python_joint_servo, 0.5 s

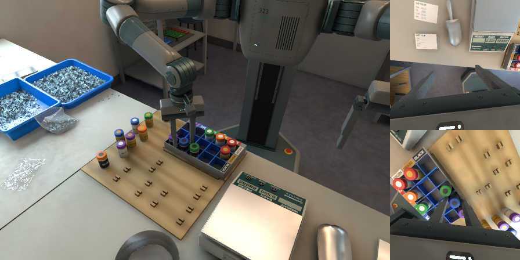R joints 100 38 -110 107 -87 74 36, 584 -193 66, 1 0 -100, 52 -86 0, 45. L joints 106 49 -93 98 -78 97 -130, 608 310 237, 0 0 -100, 0 -100 0, 128. Torso joints 597. Base. Camera 1166 76 689, -69 -27 -67, -36 93 0
right.servo_j([1.750, 0.665, -1.928, 1.872, -1.515, 1.291, 0.632])
right.gripper.move(0.045)
left.servo_j([1.854, 0.857, -1.625, 1.713, -1.365, 1.701, -2.276])
left.gripper.move(0.128)
torso.move(0.597)
base.move(0.000, 0.000, 0.000)

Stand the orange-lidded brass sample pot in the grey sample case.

right.servo_j([1.857, 0.751, -1.879, 1.886, -1.411, 1.402, 0.582])
left.servo_j([1.854, 0.857, -1.625, 1.714, -1.365, 1.701, -2.276])
